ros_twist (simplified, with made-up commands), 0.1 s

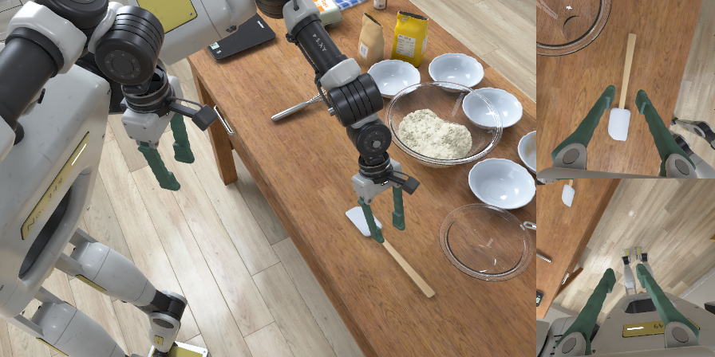R 349 63 432, 0 0 -100, 0 -100 0, 42. L 689 264 74, 28 -24 -93, -65 -76 0, 42. Camera 716 -377 1087, -26 55 -79, 95 31 -9

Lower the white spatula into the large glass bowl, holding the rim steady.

right_twist: {linear: {x: 0.000, y: 0.001, z: 0.000}, angular: {x: 0.00, y: 0.00, z: 0.00}}
right_gripper: {position: 0.042}
left_twist: {linear: {x: -0.001, y: 0.001, z: 0.000}, angular: {x: 0.00, y: 0.00, z: 0.00}}
left_gripper: {position: 0.042}
